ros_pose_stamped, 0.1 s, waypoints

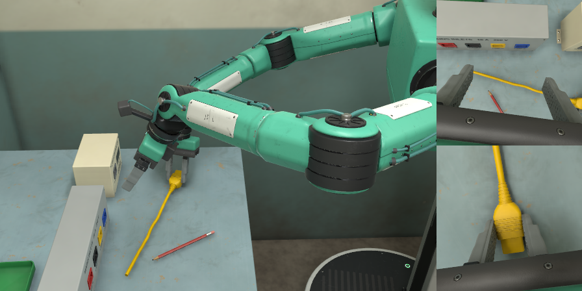R 697 98 824, 3 30 -96, 100 -9 0, 33. L 714 359 1041, 53 2 -85, 4 -100 0, 90. Camera 380 1184 1709, 15 -81 -57, -98 -18 0
right_pose: {position: {x: 0.6966, y: 0.0977, z: 0.8238}, orientation: {x: -0.730, y: -0.667, z: -0.111, w: 0.101}}
right_gripper: {position: 0.0329}
left_pose: {position: {x: 0.7137, y: 0.3590, z: 1.0408}, orientation: {x: -0.961, y: -0.020, z: -0.274, w: 0.006}}
left_gripper: {position: 0.0900}

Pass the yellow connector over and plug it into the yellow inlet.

right_pose: {position: {x: 0.6966, y: 0.0977, z: 0.8388}, orientation: {x: -0.731, y: -0.667, z: -0.107, w: 0.098}}
right_gripper: {position: 0.0000}
left_pose: {position: {x: 0.7087, y: 0.3581, z: 1.0458}, orientation: {x: -0.961, y: -0.020, z: -0.274, w: 0.006}}
left_gripper: {position: 0.0580}
